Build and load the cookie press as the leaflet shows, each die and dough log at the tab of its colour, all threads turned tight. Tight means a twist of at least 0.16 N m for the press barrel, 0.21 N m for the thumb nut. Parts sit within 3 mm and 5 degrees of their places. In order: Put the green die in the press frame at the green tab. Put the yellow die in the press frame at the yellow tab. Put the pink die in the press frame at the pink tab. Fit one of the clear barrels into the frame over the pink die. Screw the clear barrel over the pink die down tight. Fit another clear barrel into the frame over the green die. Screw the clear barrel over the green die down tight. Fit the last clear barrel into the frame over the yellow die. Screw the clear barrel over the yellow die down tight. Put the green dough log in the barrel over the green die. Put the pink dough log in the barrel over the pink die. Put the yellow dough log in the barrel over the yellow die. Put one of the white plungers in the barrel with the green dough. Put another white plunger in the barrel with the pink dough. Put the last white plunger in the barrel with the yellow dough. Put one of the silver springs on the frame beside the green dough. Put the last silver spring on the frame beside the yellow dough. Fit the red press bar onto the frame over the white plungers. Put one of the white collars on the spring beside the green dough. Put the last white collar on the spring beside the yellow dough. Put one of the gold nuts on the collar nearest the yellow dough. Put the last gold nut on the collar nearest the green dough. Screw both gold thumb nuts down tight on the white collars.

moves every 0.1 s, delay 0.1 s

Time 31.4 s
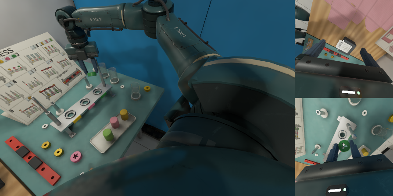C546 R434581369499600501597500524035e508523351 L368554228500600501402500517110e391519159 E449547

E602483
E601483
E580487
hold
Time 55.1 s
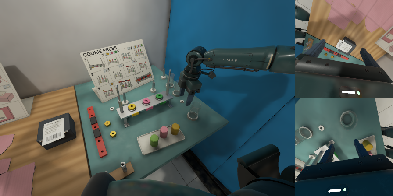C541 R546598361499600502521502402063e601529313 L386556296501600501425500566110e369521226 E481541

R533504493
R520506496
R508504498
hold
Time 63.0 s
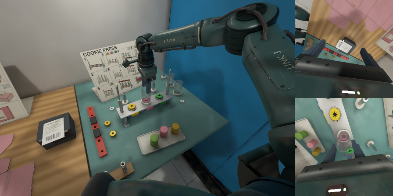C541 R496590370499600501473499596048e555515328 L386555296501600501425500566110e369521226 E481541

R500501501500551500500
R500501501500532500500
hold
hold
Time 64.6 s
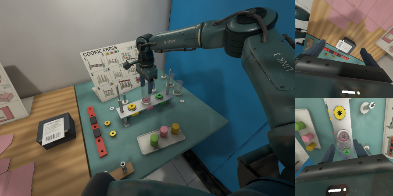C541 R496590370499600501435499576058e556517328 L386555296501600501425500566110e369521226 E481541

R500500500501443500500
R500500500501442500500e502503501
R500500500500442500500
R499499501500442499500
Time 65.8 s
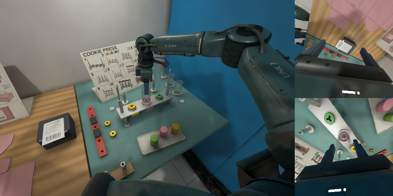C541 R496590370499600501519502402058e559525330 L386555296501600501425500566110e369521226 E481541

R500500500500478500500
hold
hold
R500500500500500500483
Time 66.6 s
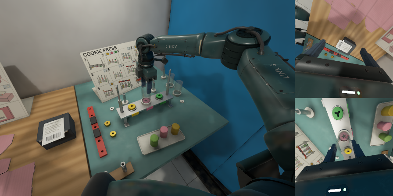C541 R496590370499600501548502412048e560527330 L386555296501600501425500566110e369521226 E481541

R500500500500525500500e497495500
R500500500500546500490
R500500500500556500500
R500500500500558500500
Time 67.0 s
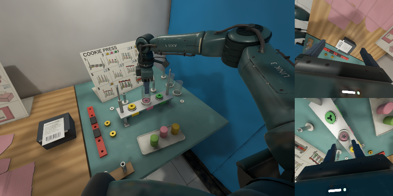C541 R496590370499600501503501400048e559525330 L386555296501600501425500566110e369521226 E481541

R500500500500558500500
R500500500500557500500e497493499
R500500500500558501500
R500500500500558501500
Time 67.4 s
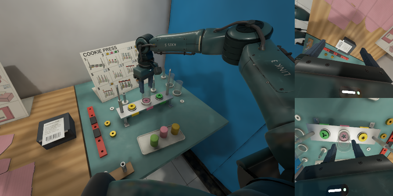C541 R496590370500600501425500433048e559523329 L386555296501600501425500566110e369521226 E481541

R500500500500558501500
R500500500500558501500
R500500500500559501500e496492499
R500500501500558501500
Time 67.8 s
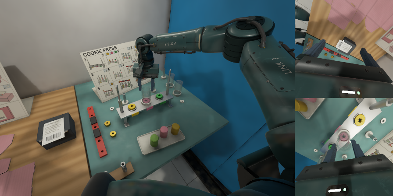C541 R496590370500600501401500516048e558521329 L386555296501600501425500566110e369521226 E481541

R500500501500557501500
R500500500500558501500
R500500500501558501500
R500500500501558500500
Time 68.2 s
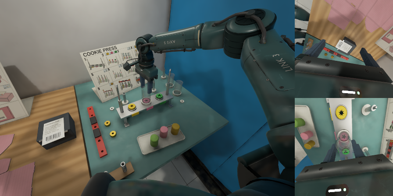C541 R496590370499600501448499586048e556518328 L386555296501600501425500566110e369521226 E481541

R500500501501558500500e495490497
R500500501501554500500
R500500500501533500500
R500500500501512500500
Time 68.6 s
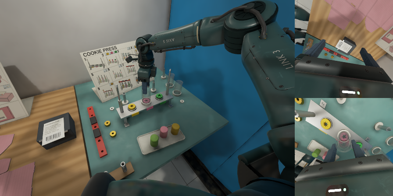C541 R496590370499600500526500597048e555515327 L386555296501600501425500566110e369521226 E481541

hold
hold
R500500500501499500510
hold
hold
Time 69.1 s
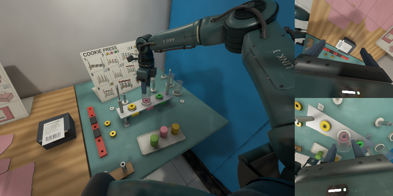C541 R496590370499600501530500595048e554514327 L386555296501600501425500566110e369521226 E481541

hold
hold
hold
R500500501500497500500
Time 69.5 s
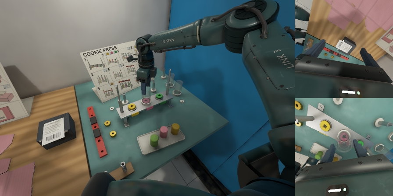C541 R496590370499600501530499595058e555514327 L386555296501600501425500566110e369521226 E481541

R500500501500477500500
R500500500500456500500
R500500499500447500500
R500500500500445499500
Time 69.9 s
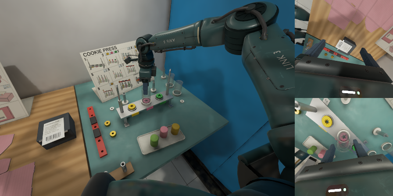C541 R496590370499600501496499600058e555516328 L386555296501600501425500566110e369521226 E481541

R500500500500445499500
R500501500500445500500e502504501
R500500500500445500500
R500500500500445500500
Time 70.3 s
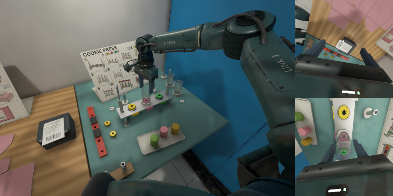C541 R496590370499600501423499564058e557519328 L386555296501600501425500566110e369521226 E481541

R500500500500445500500
R501500500500445500500
R500500500500445500500
R500501500500445500500
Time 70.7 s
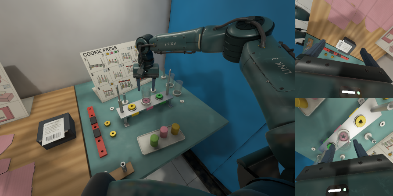C541 R496590370499600501401499487058e558521329 L386555296501600501425500566110e369521226 E481541

R500500501501445500500
R500500500500445500500e501502500
R500500500500445500500
R500500500500445500500
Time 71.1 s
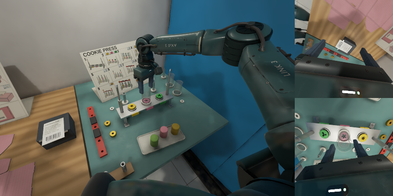C541 R496590370499600501443500418058e559524330 L386555296501600501425500566110e369521226 E481541

R500500500500445500500
R500500500500449500500
R500500500500468500500
R500500500500489500500
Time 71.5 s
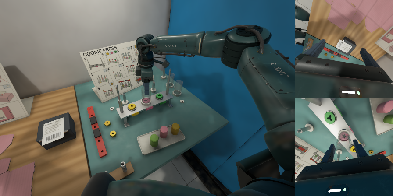C541 R496590370499600501520501402058e559526330 L386555296501600501425500566110e369521226 E481541

R500500500
hold
R500500500500500500483
hold
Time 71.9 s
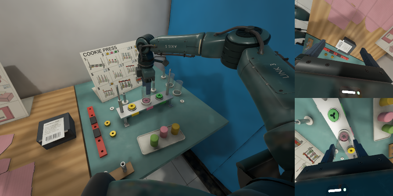C541 R496590370499600501530501405058e560526330 L386555296501600501425500566110e369521226 E481541

hold
hold
R500500500500504500500
R500500500500523500500
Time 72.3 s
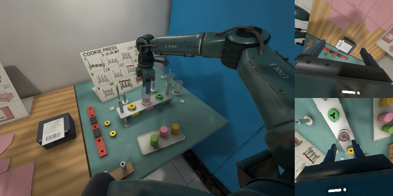C541 R496590370499600501530501405048e560526330 L386555296501600501425500566110e369521226 E481541

R500500500500542500490e499494499
R500500500500551500500
R500500500500553500500
R500500500500553500500
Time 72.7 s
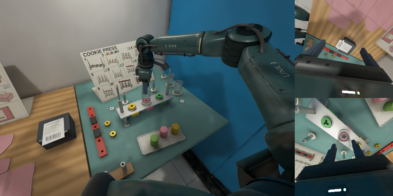C541 R496590370499600501478501402048e559525330 L386555296501600501425500566110e369521226 E481541

R500500500500553500500
R500500500500553500500e497493499
R500500500500553500500
R500500500500553500500
